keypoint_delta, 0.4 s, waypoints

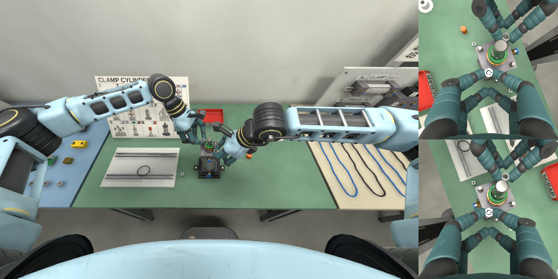R 41 433 249, -41 90 16, 35 -1 93, 7, tips 19 -10 131, 19 13 131, -19 7 128, -19 -5 128. L -41 435 312, 41 90 -15, -35 0 -94, 7, tips 18 12 130, 19 -11 130, -19 -5 128, -19 5 128. Base. Head 0 54. Camera 622, 0 81 58, 100 0 0

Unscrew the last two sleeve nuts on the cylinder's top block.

R488501481500498524532498536t500492500i500507500m500507501r500492501 L512501523469498462499498470t500506500i500495500m500496500r500505500 B500500500
